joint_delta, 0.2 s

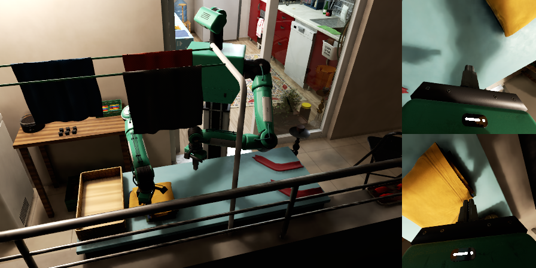R joints 66 21 -78 51 70 -75 -62, 755 -207 883, 4 2 -100, 100 3 4, 2. L joints 50 12 -70 98 52 -104 48, 497 -30 947, 0 1 -100, -43 -90 0, 0. Torso joints 772. Base. Camera 1677 205 2013, -80 -14 -58, -18 98 1

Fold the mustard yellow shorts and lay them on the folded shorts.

R501489495482505493424513 B500500500
